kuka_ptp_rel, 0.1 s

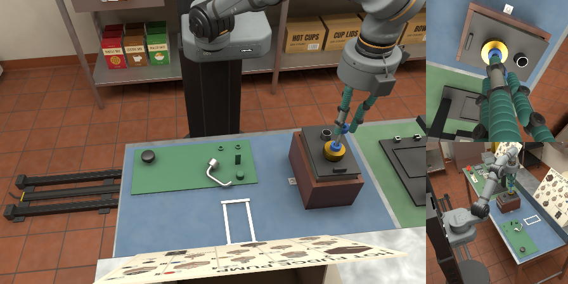R joints 3 -39 45 45 -36 110 27, 589 261 1032, 0 0 -100, -45 -89 0, 24. Torso joints 734. Base. Camera 1081 -63 1571, -66 3 -75, 8 100 -3

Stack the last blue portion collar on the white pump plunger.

PTP_REL {A1 0.80, A2 -1.13, A3 0.15, A4 0.69, A5 0.58, A6 -1.20, A7 0.92}
GRIP(15.5)
